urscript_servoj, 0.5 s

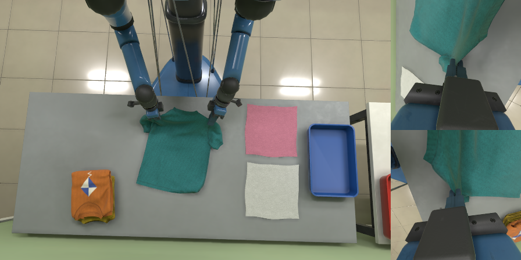R joints -20 -26 117 2 -78 -79, 308 -122 80, 20 12 -97, 96 15 22, 3. L joints -10 -35 116 16 -46 -88, 324 127 87, 53 -30 -79, -84 -8 -53, 6. Torso joints 787. Base. Camera 600 58 1452, -17 0 -99, -3 100 1
servoj([-0.3532, -0.4466, 2.0397, 0.0412, -1.3606, -1.3810]) # right
rq_move(246) # right
servoj([-0.1752, -0.6177, 2.0208, 0.2825, -0.7960, -1.5366]) # left
rq_move(239) # left
set_torso([0.787])
set_base([0.000, 0.000, 0.0000])

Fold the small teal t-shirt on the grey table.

servoj([-0.2596, -0.4757, 2.1698, 0.0858, -1.2322, -1.4350]) # right
rq_move(248) # right
servoj([-0.1587, -0.5375, 2.1405, 0.2287, -0.9846, -1.4833]) # left
rq_move(244) # left
set_base([0.000, 0.000, -0.0001])
